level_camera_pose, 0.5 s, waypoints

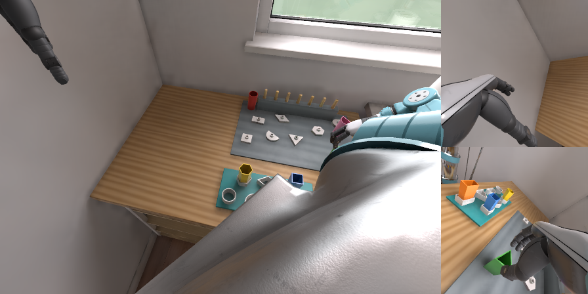R 436 543 400, 0 100 0, -98 0 21, 45, tips 15 16 124, 21 77 125, 4 77 125. L -266 161 288, 0 100 0, 64 0 -77, 96, tips 15 12 123, 21 -106 124, 4 -106 125. Base. Head -40 54. Camera 660, 0 81 59, 100 0 0
R609636350500600500402500521045t500500500i500500500m500500500 L434540322500600500564500423096t500500500i500500500m500500500 B500500500 E500500

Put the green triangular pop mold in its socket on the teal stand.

R609640350500600500402500521041t501503500i500496500m500496500 E501499
